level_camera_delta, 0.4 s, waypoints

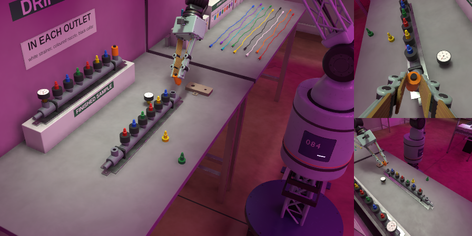R 38 786 1410, -21 75 -62, -71 32 63, 28. Base. Camera 919, 2 59 81, 100 -4 0

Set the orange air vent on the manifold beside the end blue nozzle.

R489495471507478534494 B500500500
